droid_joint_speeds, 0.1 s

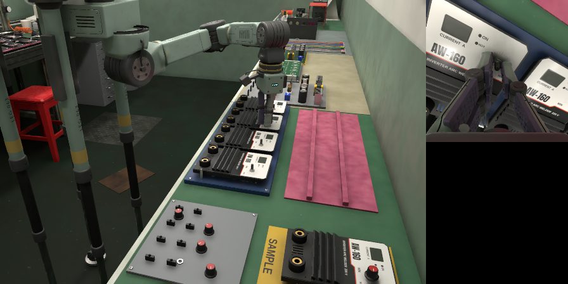R joints -66 95 77 120 79 98 97, 632 42 853, 0 0 -100, 46 -89 0, 10. Torso joints 580. Base. Camera 735 -927 1264, -24 86 -45, 96 26 0

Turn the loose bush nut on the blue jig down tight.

[-0.05, 0.12, 0.10, -0.03, -0.07, -0.13, 2.28, 0.92, 0.006, 0.000, 0.000, 0.00]
